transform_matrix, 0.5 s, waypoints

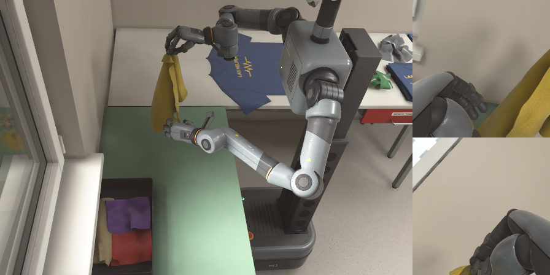R 574 -58 1277, 70 1 -71, 71 1 70, 0, tips 16 38 124, 23 47 124, 6 48 124, -13 47 121. L 540 61 1030, 4 -88 -47, -100 -4 -1, 38, tips 17 -19 124, 26 -74 125, 6 -74 124, -15 -74 121. Base. Camera 614 1204 2133, -11 -69 -72, -99 8 8
right matrix: -0.013 0.712 0.702 0.574 1.000 0.008 0.011 -0.058 0.002 0.702 -0.712 1.277; gripper: 0.000; thumb: 0.016 0.038 0.124; index: 0.023 0.047 0.124; middle: 0.006 0.048 0.124; ring: -0.013 0.047 0.121
left matrix: 0.013 -0.999 0.042 0.540 -0.467 -0.043 -0.883 0.061 0.884 -0.008 -0.467 1.030; gripper: 0.038; thumb: 0.017 -0.019 0.124; index: 0.026 -0.074 0.125; middle: 0.006 -0.074 0.124; ring: -0.015 -0.074 0.121
base: 0.000 0.000 0.000

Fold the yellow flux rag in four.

right matrix: -0.013 0.712 0.702 0.574 1.000 0.007 0.011 -0.058 0.003 0.702 -0.712 1.277; thumb: 0.021 0.070 0.108; index: 0.022 0.029 0.115; middle: 0.006 0.039 0.120; ring: -0.012 0.047 0.121
left matrix: 0.017 -0.999 0.039 0.543 -0.473 -0.042 -0.880 0.022 0.881 -0.004 -0.473 1.006; index: 0.026 -0.074 0.124; middle: 0.006 -0.075 0.124; ring: -0.015 -0.075 0.121
